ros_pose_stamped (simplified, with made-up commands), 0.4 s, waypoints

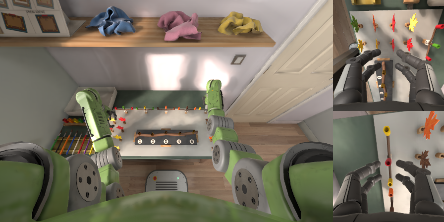R 639 -336 922, 7 -14 -99, -100 4 -7, 34, tips 18 -25 147, 18 25 147, -18 25 147, -18 -25 147. L 444 368 1018, 0 -1 -100, 100 -5 0, 34, tips 18 25 147, 18 -25 147, -18 -25 147, -18 25 147. Base. Head 0 57. Camera 105 1 1679, 54 0 -84, 0 -100 0
right_pose: {position: {x: 0.6388, y: -0.3358, z: 0.9221}, orientation: {x: 0.689, y: -0.721, z: 0.073, w: 0.024}}
right_gripper: {position: 0.0338}
right_thumb: {thumb_x: 0.0184, thumb_y: -0.0249, thumb_z: 0.1466}
right_index: {index_x: 0.0184, index_y: 0.0249, index_z: 0.1468}
right_middle: {middle_x: -0.0184, middle_y: 0.0249, middle_z: 0.1468}
right_ring: {ring_x: -0.0184, ring_y: -0.0250, ring_z: 0.1468}
left_pose: {position: {x: 0.4438, y: 0.3680, z: 1.0180}, orientation: {x: 0.724, y: 0.690, z: -0.003, w: 0.004}}
left_gripper: {position: 0.0341}
left_thumb: {thumb_x: 0.0184, thumb_y: 0.0251, thumb_z: 0.1466}
left_index: {index_x: 0.0184, index_y: -0.0250, index_z: 0.1465}
left_middle: {middle_x: -0.0184, middle_y: -0.0250, middle_z: 0.1465}
left_ring: {ring_x: -0.0184, ring_y: 0.0250, ring_z: 0.1465}
base: {forward: 0.0000, left: 0.0000, turn_left: 0.000}
head: {pan: 0.000, tilt: 0.995}

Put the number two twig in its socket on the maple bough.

right_pose: {position: {x: 0.6389, y: -0.3354, z: 0.8591}, orientation: {x: 0.701, y: -0.709, z: 0.079, w: 0.022}}
right_gripper: {position: 0.0343}
right_index: {index_x: 0.0184, index_y: 0.0252, index_z: 0.1469}
right_middle: {middle_x: -0.0184, middle_y: 0.0253, middle_z: 0.1469}
right_ring: {ring_x: -0.0184, ring_y: -0.0253, ring_z: 0.1469}
left_pose: {position: {x: 0.4401, y: 0.3903, z: 1.0139}, orientation: {x: 0.707, y: 0.707, z: 0.000, w: 0.000}}
left_gripper: {position: 0.0346}
left_index: {index_x: 0.0184, index_y: -0.0254, index_z: 0.1468}
left_middle: {middle_x: -0.0184, middle_y: -0.0254, middle_z: 0.1468}
left_ring: {ring_x: -0.0184, ring_y: 0.0254, ring_z: 0.1468}
base: {forward: -0.0001, left: 0.0001, turn_left: 0.000}
head: {pan: -0.001, tilt: 0.996}
